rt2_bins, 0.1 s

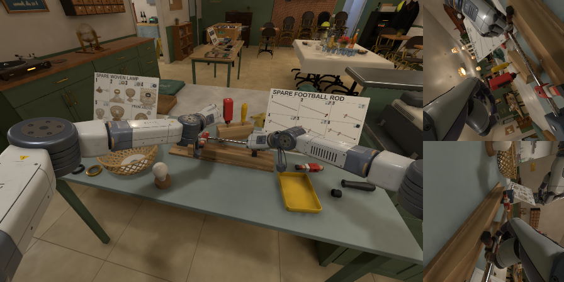R 748 -169 80, 63 -13 -77, 21 98 0, 14, tips 15 26 125, 15 66 126, 7 44 74, -10 41 66, -21 39 59. L 793 48 215, 90 29 -31, -32 95 -5, 0, tips 17 -35 106, 19 -54 108, 7 -44 66, -10 -42 59, -22 -41 53. Base. Head 2 38. Camera 136 3 596, 79 3 -62, 4 -100 0

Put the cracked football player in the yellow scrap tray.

0 128 128 128 128 128 128 255 129 133 126 129 123 126 128 128 127 128 128 127 128 128 128 128 128 128 128 128 128 255 128 128 128 128 128 128 128 128 128 128 128 128 128 128 128 128 128 128 128 128
